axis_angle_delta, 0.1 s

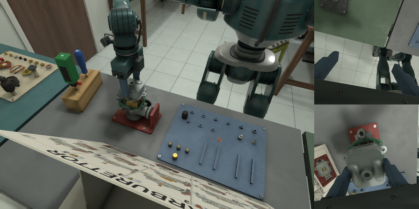R 462 -364 157, 1 0 -100, -100 2 -1, 64. L 331 366 308, 0 0 -100, 0 -100 0, 110. Base. Camera 861 -113 563, -63 -25 -73, -37 93 0

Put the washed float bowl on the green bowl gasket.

right position: 0.0 -0.4 -1.0; rotation: -0.98 -0.01 -0.21 0.2; gripper: 5.4
left position: 0.0 0.0 0.0
